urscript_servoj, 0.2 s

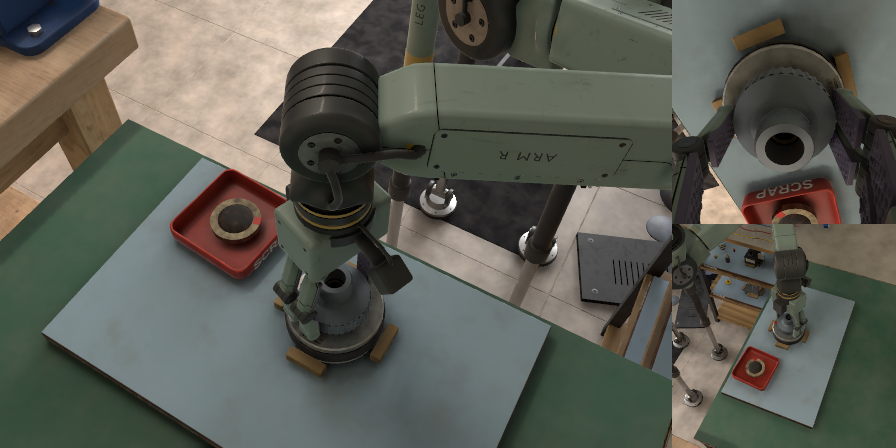R joints -66 107 75 124 68 93 -131, 599 -1 77, 0 0 -100, 94 -35 0, 69. Torso joints 502. Camera 870 165 652, -49 -29 -82, -51 86 -1
servoj([-1.1478, 1.8641, 1.3055, 2.1710, 1.1843, 1.6155, -2.2820])
rq_move(108)
set_torso([0.502])

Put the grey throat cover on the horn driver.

servoj([-1.1375, 1.8247, 1.2852, 2.1745, 1.2040, 1.6525, -2.0102])
rq_move(121)
